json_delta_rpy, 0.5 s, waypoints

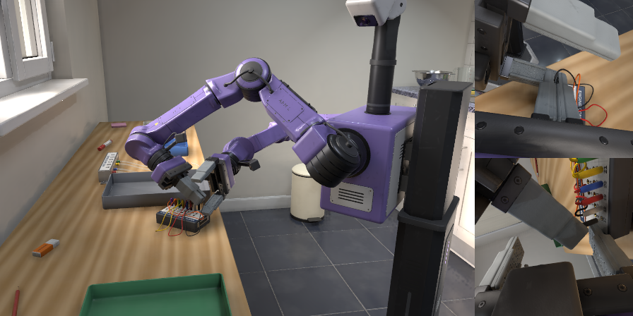R 335 392 86, -16 95 -28, 0 -28 -96, 90. L 359 381 70, -81 -11 -58, -14 99 0, 4. Camera -269 1091 459, 56 -78 -29, -81 -58 0

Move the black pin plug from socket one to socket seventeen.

{"right": {"position": {"x": 0.7, "y": 1.5, "z": -14.6}, "rotation": {"roll": -2.0, "pitch": 1.2, "yaw": 0.0}, "grip": 1.00}, "left": {"position": {"x": 1.6, "y": 1.2, "z": -14.0}, "rotation": {"roll": 0.2, "pitch": -0.5, "yaw": -0.1}, "grip": 0.00}}
